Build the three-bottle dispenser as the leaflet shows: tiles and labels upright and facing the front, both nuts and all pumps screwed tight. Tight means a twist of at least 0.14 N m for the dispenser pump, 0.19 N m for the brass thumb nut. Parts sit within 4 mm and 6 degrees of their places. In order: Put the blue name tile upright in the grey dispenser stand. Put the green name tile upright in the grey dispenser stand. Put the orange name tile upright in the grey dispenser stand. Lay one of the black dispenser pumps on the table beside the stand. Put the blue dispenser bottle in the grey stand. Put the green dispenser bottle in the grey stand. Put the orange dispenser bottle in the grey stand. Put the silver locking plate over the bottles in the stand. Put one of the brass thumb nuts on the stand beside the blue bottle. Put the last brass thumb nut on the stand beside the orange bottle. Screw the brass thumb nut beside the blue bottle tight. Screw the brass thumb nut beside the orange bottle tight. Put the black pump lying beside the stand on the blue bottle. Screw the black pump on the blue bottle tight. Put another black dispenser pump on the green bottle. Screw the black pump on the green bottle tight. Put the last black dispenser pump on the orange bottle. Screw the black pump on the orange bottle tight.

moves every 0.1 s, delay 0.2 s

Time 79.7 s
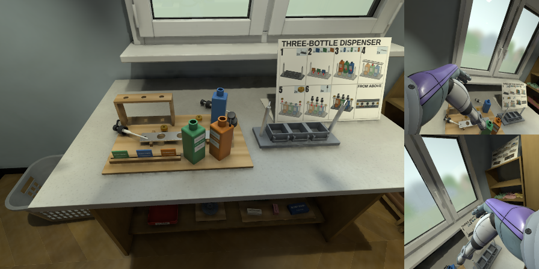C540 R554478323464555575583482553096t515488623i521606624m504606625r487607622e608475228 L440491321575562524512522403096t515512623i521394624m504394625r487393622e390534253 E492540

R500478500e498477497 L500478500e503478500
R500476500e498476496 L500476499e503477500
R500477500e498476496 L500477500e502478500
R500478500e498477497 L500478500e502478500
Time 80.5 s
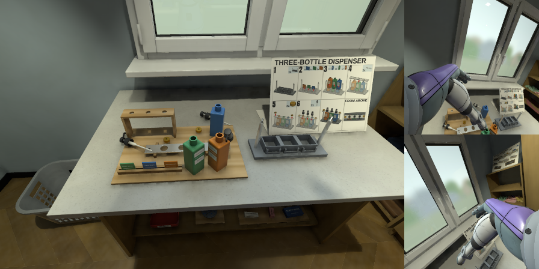C540 R554477327464555575583482553096t515488623i521606624m504606625r487607622e606473230 L439490325575562523512522403096t515512623i521394624m504394625r487393622e392534258 E492540

R500479500e498476497 L500479500e503479499
R500479500e498475496 L500478500e503478499
R500480501e498475496 L500480500e503479498
R500483501e498475497 L500484501e502482496
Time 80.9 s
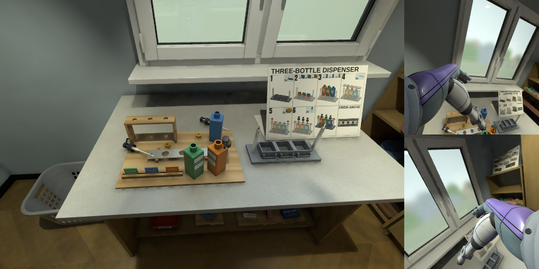C540 R553477330464555575583482553096t515488623i521606624m504606625r487607622e604472231 L439491328575562524512522403096t515512623i521394624m504394625r487393622e392535260 E492540

R500488501e498476497 L500489501e502485495
R500495502499500500500e498484499 L500495502499500500500e502491497
R500499502 L499500502e502496501
R500501501
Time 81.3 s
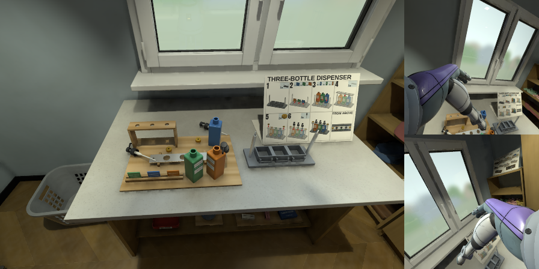C540 R553480334464555575583482553096t515488623i521606624m504606625r487607622e603471233 L439494331575562524512522403096t515512623i521394624m504394625r487393622e393536262 E492540

hold
R500498499
hold
hold
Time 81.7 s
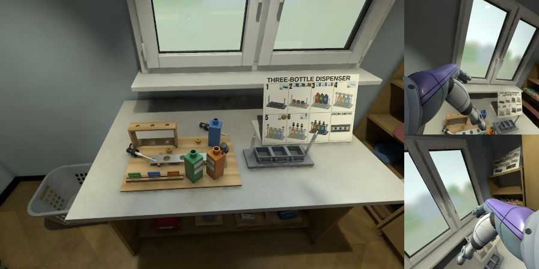C540 R553482334464556574583483553096t515488623i521606624m504606625r487607622e602470233 L438495332575562523512521403096t515512623i521394624m504394625r487393622e393537262 E492540

B502498500
B505493501
B508488501
B511484502
B515479502
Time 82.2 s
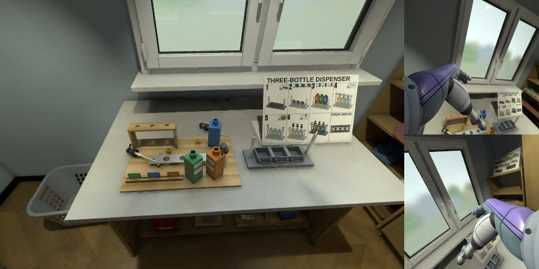C540 R553481334464556575583482553096t515488623i521606624m504606625r487607622e603470234 L438495332575562523512521403096t515512623i521394624m504394625r487393622e394537263 E492540

B518475503
B520472503
B522469504
B524466504
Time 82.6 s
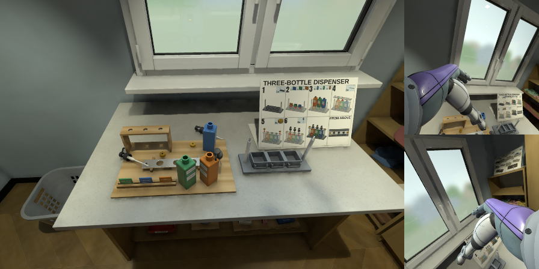C540 R553481334464556575583482553096t515488623i521606624m504606625r487607622e603470234 L438495332575562523512521403096t515512623i521394624m504394625r487393622e394536262 E492540

B526464504
B526463504
B527462504
B527463504
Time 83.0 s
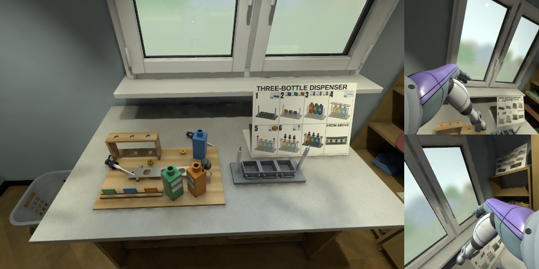C540 R553481334464556575583482553096t515488623i521606624m504606625r487607622e602470233 L438495332575562523512521403096t515512623i521394624m504394625r487393622e393536262 E492540

B527463504
B525464504
B524465504
B523467504
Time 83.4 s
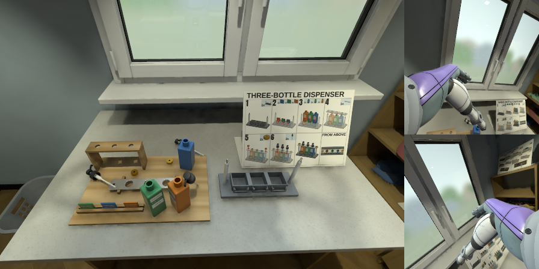C540 R553481334464556575583483553096t515488623i521606624m504606625r487607622e602470233 L438495332575562523512521403096t515512623i521394624m504394625r487393622e393536262 E492540

B522470504
B519474503
B516477503
B513481502
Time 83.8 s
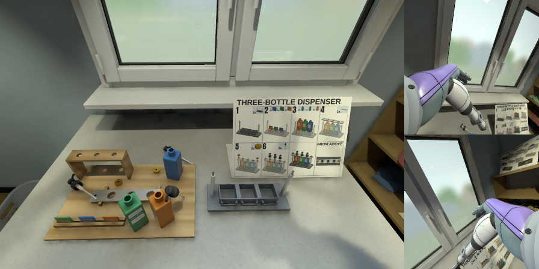C540 R553481334464556574583483553096t515488623i521606624m504606625r487607622e602470233 L438495332575562523512521403096t515512623i521394624m504394625r487393622e393536262 E492540

B510486501
B507491501
B503495501
hold
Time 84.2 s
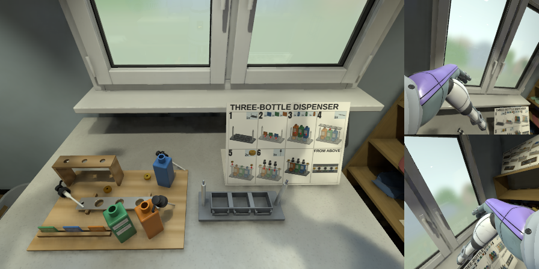C540 R553481334464556574583483553096t515488623i521606624m504606625r487607622e602470233 L438495332575562523512521403096t515512623i521394624m504394625r487393622e393536262 E492540

hold
hold
hold
hold
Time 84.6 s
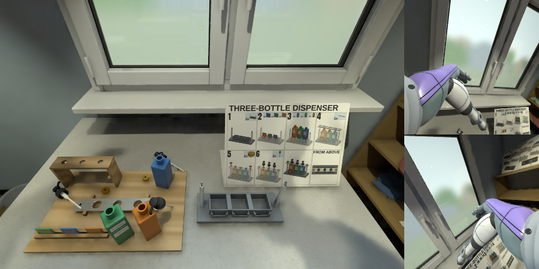C540 R553481334464556575583483553096t515488623i521606624m504606625r487607622e602470233 L438495332575562523512521403096t515512623i521394624m504394625r487393622e393536262 E492540

hold
hold
E503504
E517521
E534543
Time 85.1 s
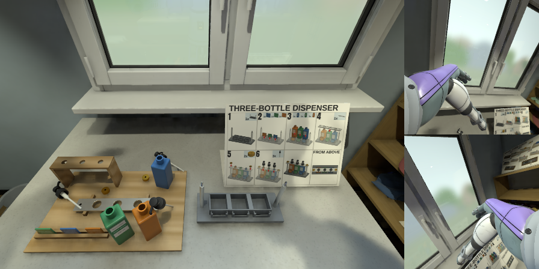C540 R553481334464556575583483553096t515488623i521606624m504606625r487607622e602470233 L438495332575562523512521403096t515512623i521394624m504394625r487393622e393536262 E492540

E545557
E539549
hold
hold
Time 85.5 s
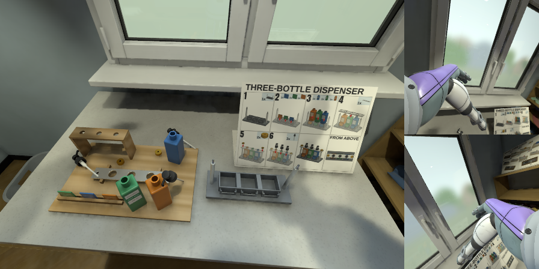C548 R564479330472556578588483544096t515488623i521606624m504606625r487607622e602468224 L450492340577562515502521402096t515512623i521394624m504394625r487393622e398534276 E498548

hold
hold
hold
hold
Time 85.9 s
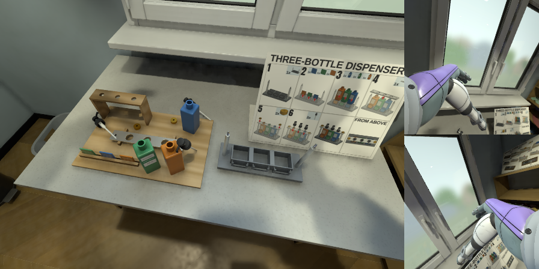C554 R572477326479556580592483536096t515488623i521606624m504606625r487607622e601466218 L459490346578562508493521402096t515512623i521394624m504394625r487393622e402532286 E503554

hold
Lm500502500
Li498500500m500519499r500511501
Li496500500m500544485r500542494
Li495500500m502555462r502563467
Lm502540457r503550448
Li498500500m502517470r502522456
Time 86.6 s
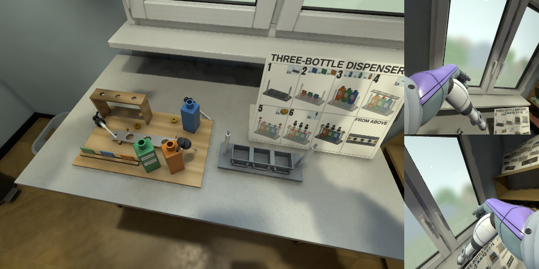C554 R572477326479556580592483536096t515488623i521606624m504606625r487607622e601466218 L459490346578562508493521402085t515512623i518395624m504429617r487424620e402532286 E503554

Lm501504487r501502478
Lm500501494r500500492
Li500501500m500500495
R501503500 L499504499t500494501i500506501
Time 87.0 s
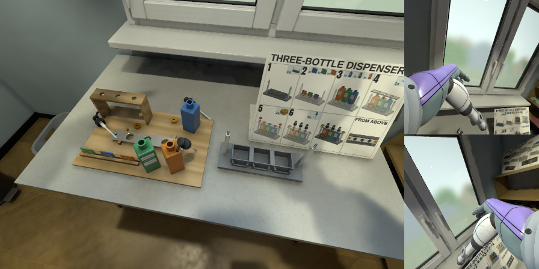C554 R572477326479556580592483536096t515488623i521606624m504606625r487607622e601466218 L459490346578562508493521402072t515512623i515395624m506457578r490460569e402532286 E503554

R504509499499499500500e510508503 L498510499t500489501i500511501
R508518498498498500500e521517505 L495520497499500501500t500488501i500514501
R512528497497497500500e526524504 L492531496498500502500t500487500i500514500
R517536495497497500500 L490542494498500502500t500487500i500513500
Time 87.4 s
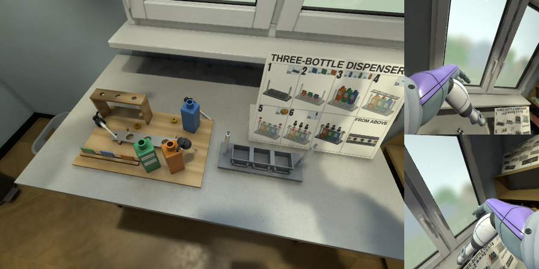C554 R573479326478557579591483537096t515488623i521606624m504606625r487607622e603467218 L459493346578562508493521402059t515504624i516404625m506456574r490460566e401533285 E503554

R520543494496496500500 L488550493498500501500t500487500i500513500
R522548493495496500500 L487555492497500502500t500487500i500512500
R522548494495496500500 L488554492497501502500t500489500i500512500
R522547495496496500500 L488552492497501502500t500491500i500512500
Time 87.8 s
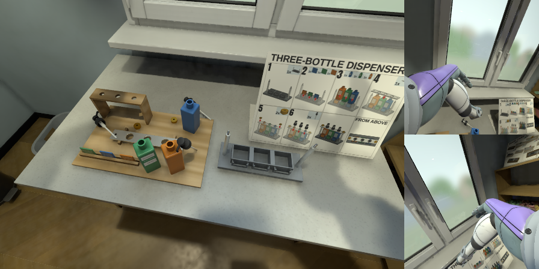C554 R580496324474561575589485543096t515488623i521606624m504606625r487607622e615479218 L454512343577564507494518402034t515488624i516421625m506456574r490460566e395544276 E503554

R520545495496496500500e521550496 L488549493498500502500t500491500i500504500
R518542495496496500500 L489547493498500502500t500491500i500505500
R518538496496497499500 L489545493497501502500t500497499i500506499
R520539498495497499500 L489545494497501502500t500501500i499500500
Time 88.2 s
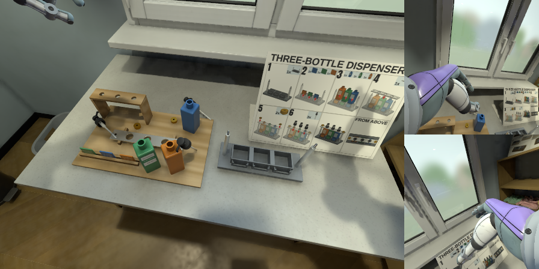C554 R589516321469565570586488550096t515488623i521606624m504606625r487607622e626502218 L449534340575566505493515401017t515476624i516432625m506457574r490460566e389553261 E503554

R522544496495497500500 L488548494497500503500t500499500i499500500
R521547493495496501500 L488551493t501487497i502511497m500500499r500499498
R521549491495496500500 L488553492498500502500t500498500i500501500m500500501r500499500
R521551491495496500500 L487556492497501503500t500495499i500505499m500499500
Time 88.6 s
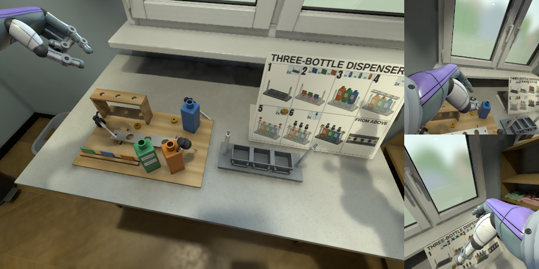C554 R597533320465569564583490555096t515488623i521606624m504606625r487607622e626505208 L444554337573568502492511401013t515473624i515435625m506456574r490460566e389561251 E503554

R521551492495496500500 L487556493497500503500t499505502i498494502m500500501r500500501
R522550493495496500500 L487555493497500502500t499502501i499496501
R523550494495496500500 L487555492497500502500t500502501
R522549494495496500500 L487555492497500503500i500499500
